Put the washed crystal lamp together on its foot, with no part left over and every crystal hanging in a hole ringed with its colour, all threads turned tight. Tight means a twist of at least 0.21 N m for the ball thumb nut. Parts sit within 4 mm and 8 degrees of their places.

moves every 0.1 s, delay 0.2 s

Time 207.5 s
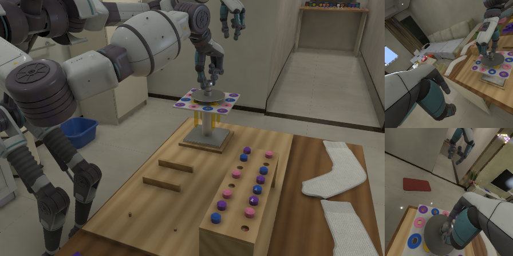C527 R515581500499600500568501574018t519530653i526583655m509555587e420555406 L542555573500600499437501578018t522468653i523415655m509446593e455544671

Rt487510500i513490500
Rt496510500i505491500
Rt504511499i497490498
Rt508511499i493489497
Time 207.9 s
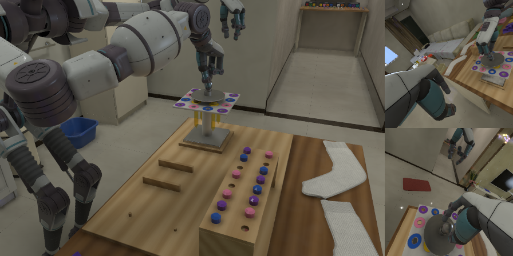C527 R515581500498600500568501574005t503539653i543573655m509555587e420555406 L542555573500600499437501578018t522468653i523415655m509446593e455544671

Rt509507500i494492498
R500500500t509506500
Rt510505499i494493497
Rt511505499i493493497
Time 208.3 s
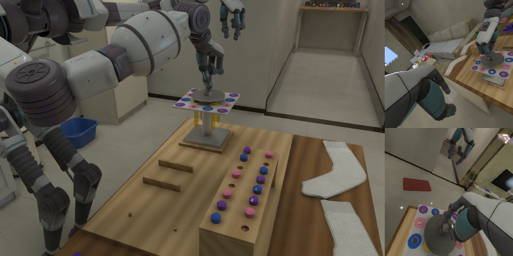C527 R515581500498600500568501574001t505542653i539572656m509555587e420555406 L542555573500600499437501578018t522468653i523415655m509446593e455544671

Rt513505498i492494496
Rt514506498i492493497
Rt514508498i492492497
Rt513509498i493491497
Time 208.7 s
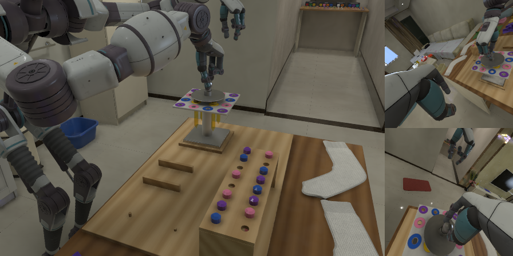C527 R515581500498600500567501574009t511537653i532576655m509555587e420555406 L543555573500600499437501578018t522468653i523415655m509446593e455544671

Rt511510497i495490497
Rt506499499i497501499
Rt503497499i499503499
Rt501496500i500504500
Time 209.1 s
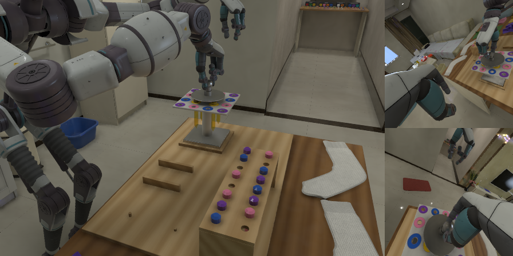C527 R515581500498600500567501574013t520533653i523579655m509555587e420556406 L543555573500600499437501578018t522468653i523415655m509446593e455544671

Rt497498500i504502500
Rt489501500i511499500
Rt483506500i516494500
Rt483510500i515491500
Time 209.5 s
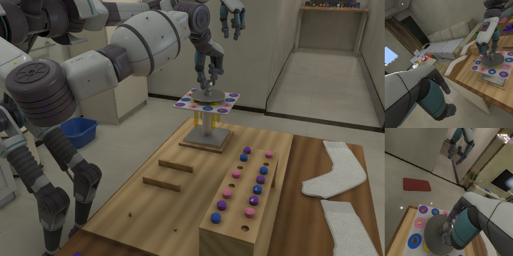C527 R515581500498600500568501574018t517530653i528582655m509555587e420555406 L542555573500600499437501578018t522468653i523415655m509446593e455544671

Rt491510500i508491500
Rt501511500i500490499
Rt508511499i494489497
Rt509510499i493489497
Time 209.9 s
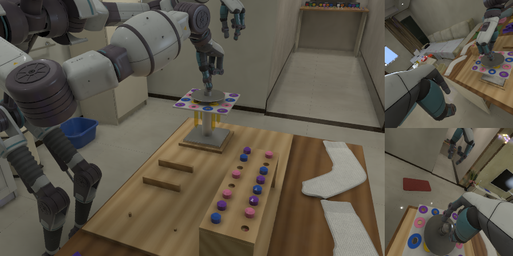C527 R515581500498600500568501574002t502541653i542572655m509555587e420555406 L542555573500600499437501578018t522468653i523415655m509446593e455544671

Rt510506500i494492498
Rt510505500i494493498
Rt512504499i494494497
Rt513505498i493494496
Rt514506498i492493496
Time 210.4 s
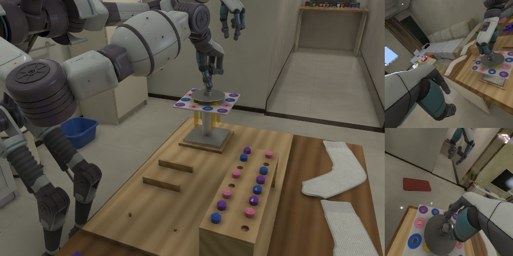C527 R515581500498600500567501574003t505541653i538573656m509555587e420555406 L542555573500600499437501578018t522468653i523415655m509446593e455544671

Rt514507498i492493497
Rt513508498i493492497
Rt511510497i494491497
Rt510511497
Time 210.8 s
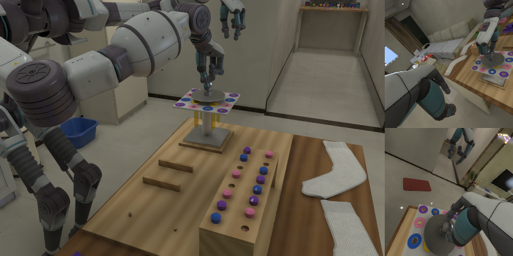C527 R515581500498600500567501574011t514535653i529578655m509555587e420556406 L543555573500600499437501578018t522468653i523415655m509446593e455544671

Rt504498500i497502500
Rt502496500i499505500
Rt499496500i502504500
Rt492499500i508501500
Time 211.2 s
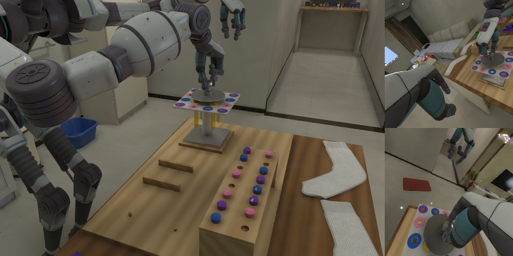C527 R515581500498600500567501574014t521533653i523580655m509555587e420556406 L543555573500600499437501578018t522468653i523415655m509446593e455544671

Rt485504500i514496500
Rt483509500i517491500
Rt488510499i512490499
Rt497510499i503491499
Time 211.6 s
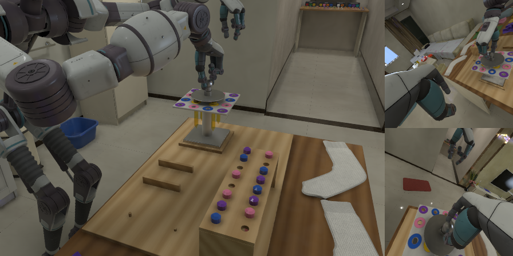C527 R515581500498600500568501574015t510532653i534581655m509555587e420555406 L542555573500600499437501578018t522468653i523415655m509446593e455544671

Rt505511499i495490498
Rt509511499i493489497
Rt510506500i495492498
Ri495493498
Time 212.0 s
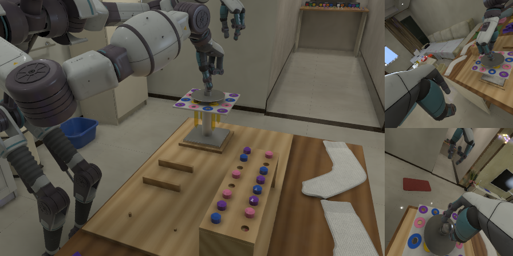C527 R515581500498600500568501574001t504542653i540571655m509555587e420555406 L542555573500600499437501578018t522468653i523415655m509446593e455544671

Rt511505500i494493498
R500501500t512505499i493493497
Rt513505498i492493496
Rt514506498i492493496
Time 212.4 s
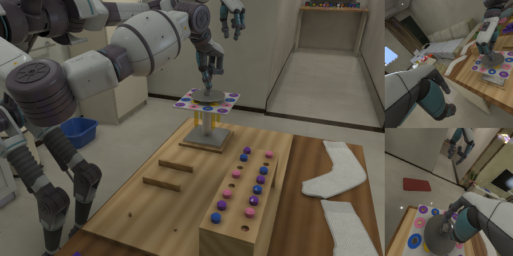C527 R515581500498600500567501574003t506541653i538573656m509555587e420555406 L542555573500600499437501578018t522468653i523415655m509446593e455544671

Rt514508498i492492497
Rt513509498i493491497
Rt511510497
Rt505499499i497501499
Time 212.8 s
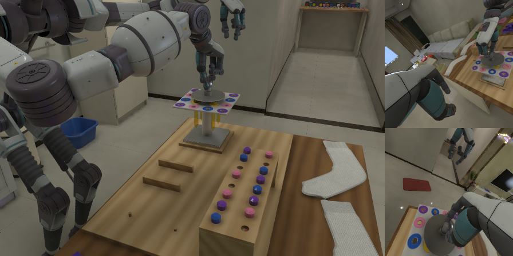C527 R515581500498600500567501574011t515535653i528578655m509555587e420556406 L543555573500600499437501578018t522468653i523415655m509446593e455544671

Rt503496500i499504500
Rt501496500i500504500
Rt496498500i506502500
Rt487502500i512498500
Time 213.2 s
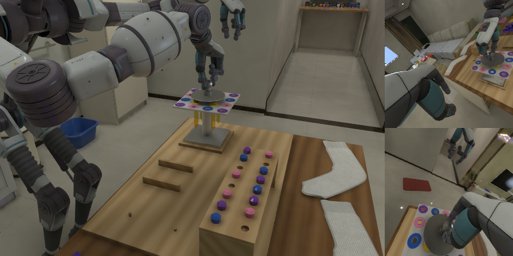C527 R515581500498600500567501574016t521532653i523581655m509555587e420556406 L543555573500600499437501578018t522468653i523415655m509446593e455544671

Rt483507500i517493500
Rt484510500i514491500
Rt493510499i506491499
Rt503511499i498490498
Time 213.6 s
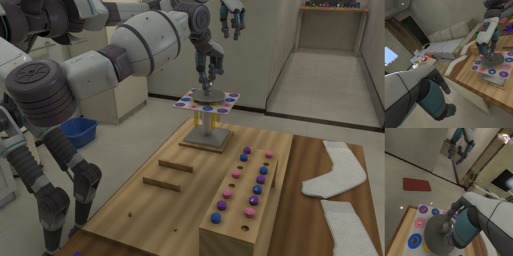C527 R515581500498600500568501574015t509532653i535580655m509555587e420556406 L542555573500600499437501578018t522468653i523415655m509446593e455544671

Rt509511499i494489497
Rt510507500i494491498
Rt510505500
Rt510505500i494493498
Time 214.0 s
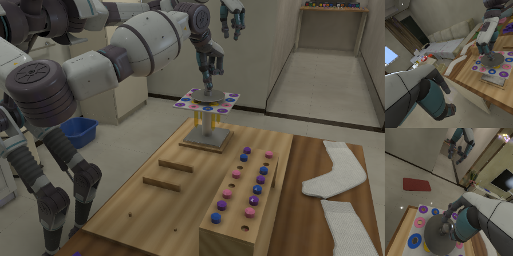C527 R515581500498600500568501574000t504543653i540571655m509555587e420556406 L542555573500600499437501578018t522468653i523415655m509446593e455544671

Rt511505499i493493497
Rt512505499i492494497
Rt514506498i492494496
Rt514507498i492493497
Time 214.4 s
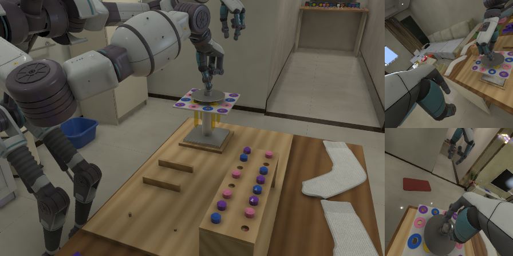C527 R515581500498600500567501574005t507539653i536574656m509555587e420556406 L542555573500600499437501578018t522468653i523415655m509446593e455544671

Rt514508498i493491497
Rt512509497i495490497
Rt506499500i496500500
Rt504497500i499502500
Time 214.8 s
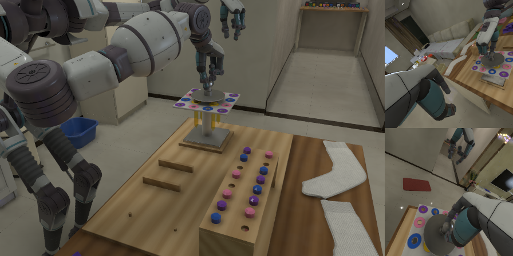C527 R515581500498600500567501574012t516535653i526579655m509555587e420556406 L543555573500600499437501578018t522468653i523415655m509446593e455544671

Rt502496500i499504500
Rt499497499i503503499
Rt491500499i509500499
Rt484505500i515495500
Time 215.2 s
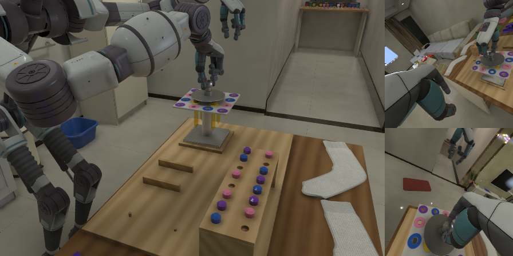C527 R515581500498600500568501574017t521531653i523582655m509555587e420556406 L542555573500600499437501578018t522468653i523415655m509446593e455544671

Rt483509500i516491500
Rt489510500i510491500
Rt499511500i502491499
Rt507511500i495489498
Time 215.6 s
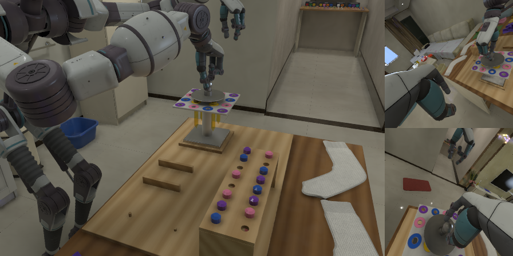C527 R515581500498600500568501574010t504536653i541576655m509555587e420556406 L542555573500600499437501578018t522468653i523415655m509446593e455544671

Rt509511499i493489497
Rt510506500i494492498
Ri494493497
Rt511505499i494493497
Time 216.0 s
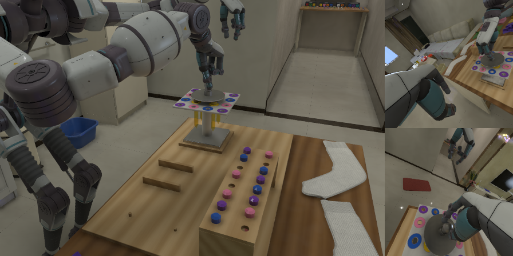C527 R515581500498600500568501574000t504543653i540571655m509555587e420556406 L542555573500600499437501578018t522468653i523415655m509446593e455544671

Rt512505499i493494497
Rt513505498i492493497
Rt514506498i492493497
Rt514508498i493492497
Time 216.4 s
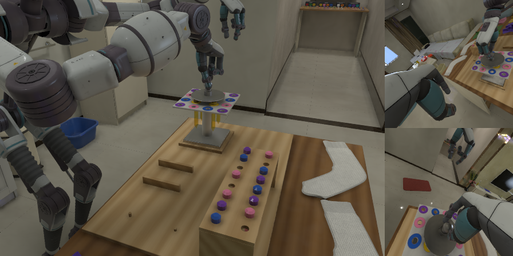C527 R515581500498600500567501574006t508538653i535575656m509555587e420556406 L542555573500600499437501578018t522468653i523415655m509446593e455544671

Rt512510497i494491496
Rt510511497i496490497
Rt504499499i497501499
Rt502496500i499504500
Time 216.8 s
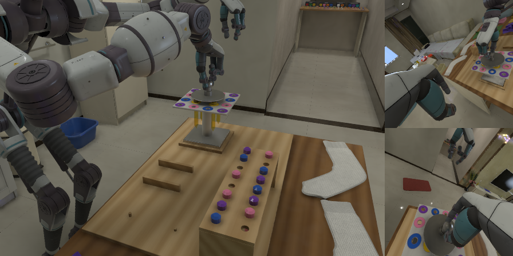C527 R515581500498600500567501574012t517534653i526578655m509555587e420556406 L543555573500600499437501578018t522468653i523415655m509446593e455544671

Rt500496500i501504500
Rt494498500i507502500
Rt486503500i513497500
R500501500t483508500i517492500
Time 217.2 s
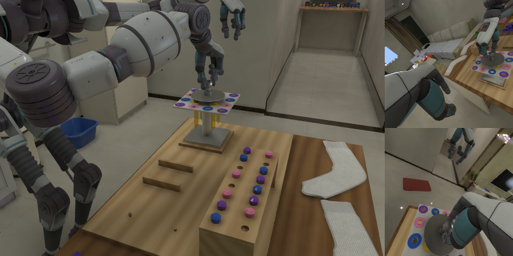C527 R515581500499600500568501574018t520531653i524582655m509555587e420556406 L542555573500600499437501578018t522468653i523415655m509446593e455544671

Rt487510500i513490500
Rt496510499i505491499
Rt504511499i497490498
Rt508511499i493489497
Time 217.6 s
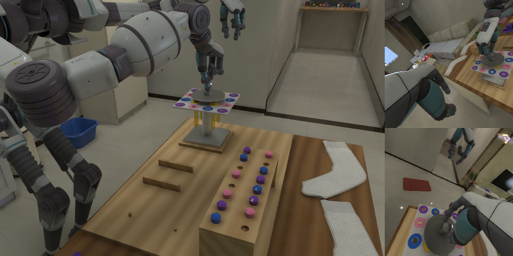C527 R515581500498600500568501574007t503538653i542574655m509555587e420556406 L542555573500600499437501578018t522468653i523415655m509446593e455544671

Rt510507500i494492498
Rt509506500i494493498
Rt510505500i494494498
Rt511505499i493494497
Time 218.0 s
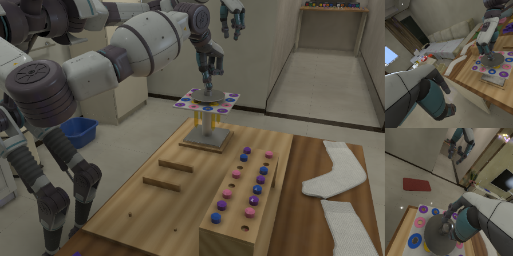C527 R515581500498600500568501574001t505542653i540571655m509555587e420556406 L542555573500600499437501578018t522468653i523415655m509446593e455544671

Rt513506498i493494496
Rt513506498i492493497
Rt514508498i493492497
Rt513509497i493491497
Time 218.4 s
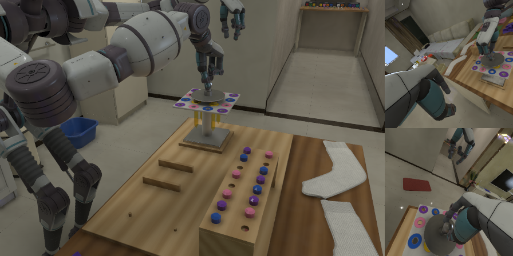C527 R515581500498600500567501574008t510537653i534576655m509555587e420556406 L542555573500600499437501578018t522468653i523415655m509446593e455544671

Rt511510497i495490497
Rt506500499i496501499
Rt503497500i499504500
Rt501496500i500505500
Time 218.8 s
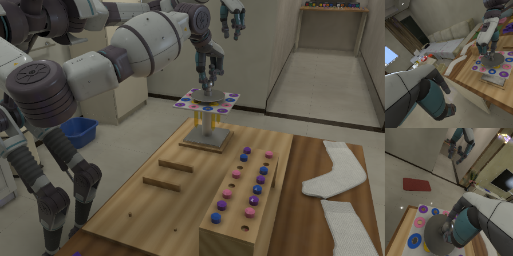C527 R515581500498600500567501574013t519534653i524578655m509555587e420556406 L543555573500600499437501578018t522468653i523415655m509446593e455544671

Rt497498500i504503500
Rt489501500i510499500
Rt483506500i516493500
Rt483510500i515490500
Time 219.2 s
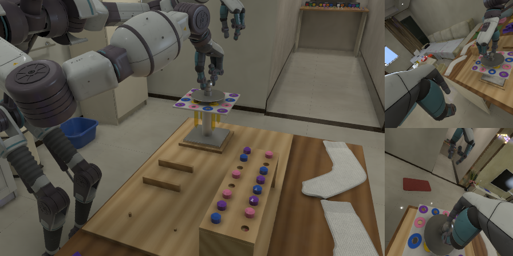C527 R515581500499600500568501574018t519530653i526583655m509555587e420556406 L542555573500600499437501578018t522468653i523415655m509446593e455544671

Rt491510499i508490499
Rt501511499i500490498
Rt508511499i494489497
Rt509510499i493490497
